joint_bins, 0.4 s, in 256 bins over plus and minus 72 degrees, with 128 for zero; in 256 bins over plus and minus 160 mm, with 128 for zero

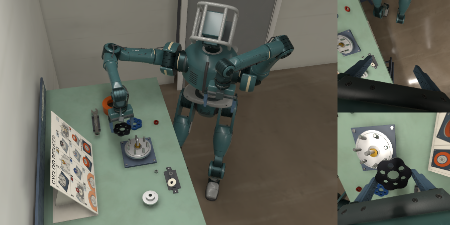R joints 119 58 -119 96 -76 84 -5, 473 -331 141, 0 0 -100, 63 -77 0, 89. L joints 157 19 -133 92 -30 85 -135, 401 113 346, 0 0 -100, 0 100 0, 110. Torso joints 369. Base. Camera 1600 222 1408, -70 -20 -68, -29 96 3

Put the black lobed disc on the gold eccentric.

124 112 132 129 131 125 156 183 128 128 128 128 128 128 128 255 128 128 128 128
